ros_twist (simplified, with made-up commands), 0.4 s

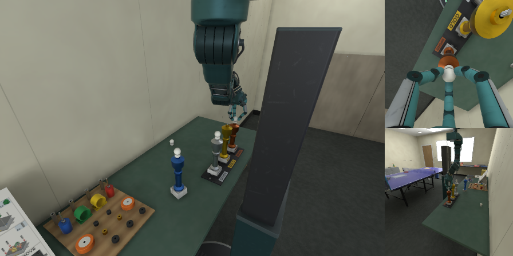R 167 -509 246, 1 0 -100, 100 7 1, 24, tips 0 -20 153, 18 10 153, -18 10 153. Base. Camera -136 461 697, 47 -75 -47, -85 -53 1

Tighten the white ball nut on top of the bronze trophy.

twist: {linear: {x: 0.000, y: 0.000, z: 0.033}, angular: {x: 0.00, y: 0.00, z: 0.88}}
gripper: {position: 0.018}
thumb: {thumb_x: 0.000, thumb_y: -0.013, thumb_z: 0.002}
index: {index_x: 0.012, index_y: 0.008, index_z: 0.001}
middle: {middle_x: -0.015, middle_y: 0.010, middle_z: 0.003}
cmd_vel: {linear: {x: 0.000, y: 0.000}, angular: {z: 0.000}}
